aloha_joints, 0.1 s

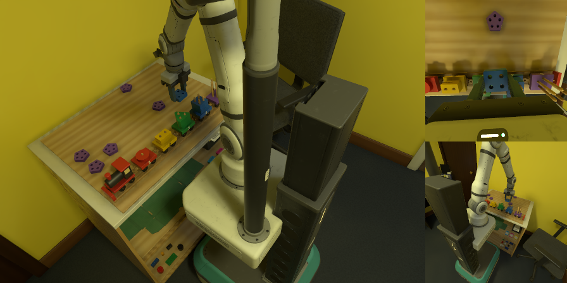R joints 17 12 129 3 35 -22, 445 -108 913, 9 1 -100, 5 -100 0, 49. Torso joints 444. Base. Camera -268 459 1620, 47 -48 -74, -77 -63 -9
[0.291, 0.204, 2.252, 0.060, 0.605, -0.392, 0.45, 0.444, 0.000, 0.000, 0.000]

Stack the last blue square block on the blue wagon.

[0.420, 0.160, 2.308, 0.074, 0.597, -0.498, 0.36, 0.444, 0.000, 0.000, 0.000]
